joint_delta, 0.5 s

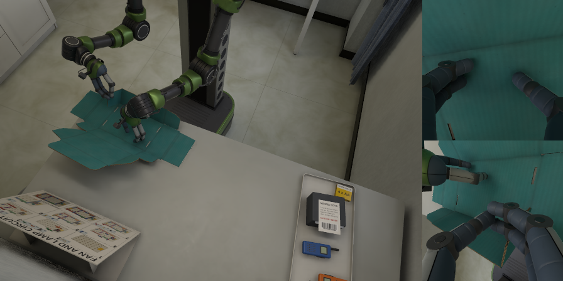R joints 10 3 110 83 -101 86, 511 -92 889, 31 63 -71, 29 -78 -56, 0, tips 0 -6 144, 12 3 146, -12 3 146. L joints -11 17 94 38 -97 95, 582 57 801, 21 -1 -98, -20 -98 -4, 50, tips 0 32 145, 12 -30 146, -12 -38 146. Torso joints 542. Base. Camera 994 627 1904, -44 -21 -87, -50 87 4

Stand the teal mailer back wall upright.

R497502497499503500500t500501500i500499500m500499500 L498496489491510492494t500498501i500501500m500506500 B500500500
